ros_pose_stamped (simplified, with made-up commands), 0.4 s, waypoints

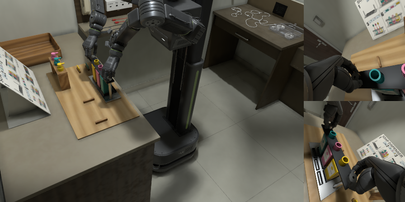R 462 -136 954, -1 0 -100, 86 51 -1, 18, tips 11 25 104, 20 56 105, 5 55 104, -8 34 52, -18 33 47. L 462 89 952, -1 0 -100, -86 -51 0, 17, tips 15 -24 104, 19 -53 104, 5 -54 104, -8 -34 52, -18 -34 47. Base. Camera 818 1045 1698, -41 -63 -66, -86 51 4
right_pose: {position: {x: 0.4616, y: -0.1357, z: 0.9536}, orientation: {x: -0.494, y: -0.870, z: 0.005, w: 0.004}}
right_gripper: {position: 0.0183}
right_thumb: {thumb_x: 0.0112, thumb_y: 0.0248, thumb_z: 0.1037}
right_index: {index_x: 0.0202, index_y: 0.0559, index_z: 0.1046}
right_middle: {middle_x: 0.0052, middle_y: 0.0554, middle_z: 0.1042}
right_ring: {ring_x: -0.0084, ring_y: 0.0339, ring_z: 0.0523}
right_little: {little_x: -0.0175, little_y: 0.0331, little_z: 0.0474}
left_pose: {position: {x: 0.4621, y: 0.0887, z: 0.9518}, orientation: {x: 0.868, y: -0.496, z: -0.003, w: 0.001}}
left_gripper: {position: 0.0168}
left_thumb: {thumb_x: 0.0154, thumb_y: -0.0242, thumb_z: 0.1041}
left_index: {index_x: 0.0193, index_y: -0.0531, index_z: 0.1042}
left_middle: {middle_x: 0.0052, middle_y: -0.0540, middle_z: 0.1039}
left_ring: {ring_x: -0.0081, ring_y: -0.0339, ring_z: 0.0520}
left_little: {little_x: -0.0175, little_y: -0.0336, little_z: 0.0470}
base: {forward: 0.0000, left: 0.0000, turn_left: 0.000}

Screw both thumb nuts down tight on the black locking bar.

right_pose: {position: {x: 0.4625, y: -0.1338, z: 0.9539}, orientation: {x: -0.782, y: -0.624, z: 0.003, w: 0.002}}
right_gripper: {position: 0.0031}
right_thumb: {thumb_x: 0.0150, thumb_y: 0.0405, thumb_z: 0.0983}
right_index: {index_x: 0.0187, index_y: 0.0498, index_z: 0.1027}
right_middle: {middle_x: 0.0052, middle_y: 0.0485, middle_z: 0.1017}
right_ring: {ring_x: -0.0084, ring_y: 0.0339, ring_z: 0.0497}
right_little: {little_x: -0.0174, little_y: 0.0331, little_z: 0.0448}
left_pose: {position: {x: 0.4622, y: 0.0890, z: 0.9524}, orientation: {x: 0.559, y: -0.829, z: -0.003, w: 0.004}}
left_gripper: {position: 0.0036}
left_thumb: {thumb_x: 0.0116, thumb_y: -0.0331, thumb_z: 0.1016}
left_index: {index_x: 0.0192, index_y: -0.0506, index_z: 0.1038}
left_middle: {middle_x: 0.0051, middle_y: -0.0523, middle_z: 0.1034}
left_ring: {ring_x: -0.0081, ring_y: -0.0339, ring_z: 0.0490}
left_little: {little_x: -0.0175, little_y: -0.0338, little_z: 0.0447}
